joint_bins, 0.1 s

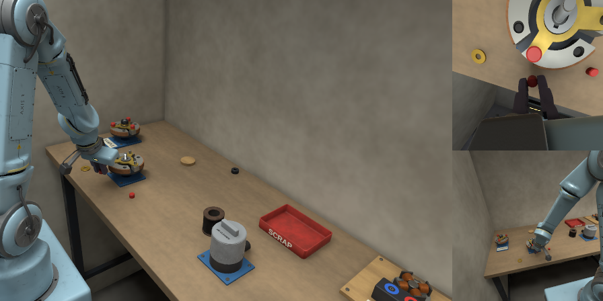R joints -33 11 4 142 -23 10 24, 350 209 57, 27 16 -95, 50 -86 0, 15. Torso joints 431. Camera -22 -714 633, 62 64 -46, 75 -66 9

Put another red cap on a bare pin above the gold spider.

143 122 139 121 139 142 106 0 128
